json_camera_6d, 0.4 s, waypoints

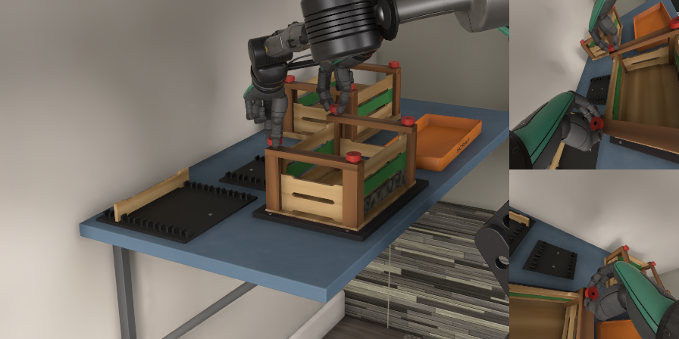R 173 -136 1815, 4 94 34, -59 -25 77, 18, tips 17 31 124, 23 63 125, 6 64 125, -10 41 58, -21 40 52. L 39 -59 1619, 2 94 35, 7 34 -94, 18, tips 15 -31 124, 24 -64 125, 6 -63 125, -10 -40 58, -21 -40 53. Base. Camera 667, -3 -94 -35
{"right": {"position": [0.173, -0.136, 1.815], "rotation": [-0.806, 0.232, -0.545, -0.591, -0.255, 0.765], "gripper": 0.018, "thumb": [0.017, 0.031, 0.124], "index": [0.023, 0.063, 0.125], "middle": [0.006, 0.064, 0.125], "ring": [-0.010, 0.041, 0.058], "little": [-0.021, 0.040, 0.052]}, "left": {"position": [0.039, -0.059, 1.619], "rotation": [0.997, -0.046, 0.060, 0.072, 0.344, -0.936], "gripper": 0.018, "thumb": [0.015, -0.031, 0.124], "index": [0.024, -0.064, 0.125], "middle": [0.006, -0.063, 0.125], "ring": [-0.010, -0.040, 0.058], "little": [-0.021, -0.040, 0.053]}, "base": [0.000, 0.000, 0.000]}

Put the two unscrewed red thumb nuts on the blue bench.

{"right": {"position": [0.174, -0.135, 1.816], "rotation": [-0.310, 0.330, -0.892, -0.950, -0.068, 0.305], "gripper": 0.003, "thumb": [0.016, 0.052, 0.116], "index": [0.022, 0.053, 0.122], "middle": [0.006, 0.053, 0.121], "ring": [-0.011, 0.042, 0.057], "little": [-0.021, 0.040, 0.052]}, "left": {"position": [0.039, -0.060, 1.619], "rotation": [0.763, -0.242, 0.599, 0.646, 0.245, -0.723], "gripper": 0.003, "thumb": [0.018, -0.052, 0.116], "index": [0.022, -0.052, 0.122], "middle": [0.005, -0.053, 0.120], "ring": [-0.011, -0.042, 0.057], "little": [-0.021, -0.041, 0.052]}, "base": [0.000, 0.000, 0.000]}
